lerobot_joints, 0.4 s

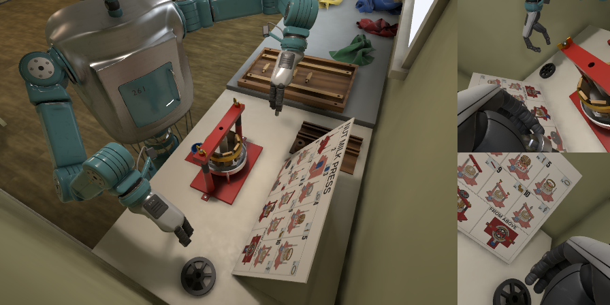R joints 53 21 -18 103 28 -98 15, 594 -215 931, 0 0 -100, 98 18 0, 33, tips 15 23 125, 21 71 125, 4 71 125. L joints 109 55 -86 98 109 -65 -20, 533 202 1031, 0 0 -100, -46 89 0, 20, tips 15 -29 124, 21 -64 125, 4 -65 125. Torso joints 242. Base. Camera 858 -245 1482, -50 39 -78, 67 74 -6
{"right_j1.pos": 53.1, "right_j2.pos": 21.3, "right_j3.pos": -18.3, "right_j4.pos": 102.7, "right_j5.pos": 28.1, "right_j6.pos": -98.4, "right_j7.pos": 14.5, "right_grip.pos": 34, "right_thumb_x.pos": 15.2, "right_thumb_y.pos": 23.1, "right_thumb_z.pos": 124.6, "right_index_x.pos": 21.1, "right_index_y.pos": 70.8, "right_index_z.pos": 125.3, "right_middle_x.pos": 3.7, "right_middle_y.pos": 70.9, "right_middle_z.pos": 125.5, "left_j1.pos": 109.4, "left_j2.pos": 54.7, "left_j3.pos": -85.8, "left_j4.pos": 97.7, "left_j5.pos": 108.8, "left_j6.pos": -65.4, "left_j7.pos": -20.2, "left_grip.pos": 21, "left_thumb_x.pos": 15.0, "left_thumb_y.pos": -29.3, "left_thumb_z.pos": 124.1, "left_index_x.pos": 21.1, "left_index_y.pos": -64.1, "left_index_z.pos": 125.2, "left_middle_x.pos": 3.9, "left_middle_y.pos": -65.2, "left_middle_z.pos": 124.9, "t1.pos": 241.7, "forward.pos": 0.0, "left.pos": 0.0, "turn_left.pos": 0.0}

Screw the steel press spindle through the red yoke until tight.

{"right_j1.pos": 53.2, "right_j2.pos": 21.3, "right_j3.pos": -18.2, "right_j4.pos": 102.8, "right_j5.pos": 28.1, "right_j6.pos": -98.5, "right_j7.pos": 14.6, "right_grip.pos": 35, "right_thumb_x.pos": 15.4, "right_thumb_y.pos": 22.0, "right_thumb_z.pos": 124.6, "right_index_x.pos": 21.1, "right_index_y.pos": 70.9, "right_index_z.pos": 125.3, "right_middle_x.pos": 3.7, "right_middle_y.pos": 71.0, "right_middle_z.pos": 125.4, "left_j1.pos": 115.5, "left_j2.pos": 48.5, "left_j3.pos": -88.9, "left_j4.pos": 115.1, "left_j5.pos": 95.0, "left_j6.pos": -60.9, "left_j7.pos": 15.5, "left_grip.pos": 6, "left_thumb_x.pos": 17.1, "left_thumb_y.pos": -43.2, "left_thumb_z.pos": 119.7, "left_index_x.pos": 20.5, "left_index_y.pos": -53.9, "left_index_z.pos": 122.1, "left_middle_x.pos": 4.3, "left_middle_y.pos": -61.1, "left_middle_z.pos": 123.9, "t1.pos": 241.2, "forward.pos": 0.0, "left.pos": 0.0, "turn_left.pos": 0.0}
